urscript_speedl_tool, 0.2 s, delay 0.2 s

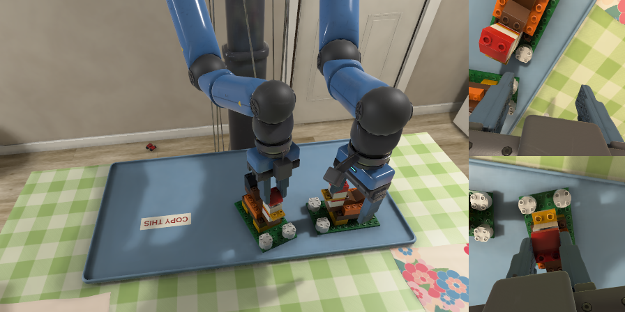R 66 525 425, 4 99 -10, -91 0 -42, 30. L 219 509 387, 0 100 -1, 43 -1 -90, 74. Base. Camera 674, -3 69 72, 100 4 0

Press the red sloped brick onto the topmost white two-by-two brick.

speedl(in_tool([0.002, -0.001, 0.016, 0.00, 0.00, 0.00]), a=5) # right
rq_move(254) # right
speedl(in_tool([0.000, 0.000, 0.000, 0.00, 0.00, 0.00]), a=5) # left
rq_move(53) # left
set_base([0.000, 0.000, 0.00])
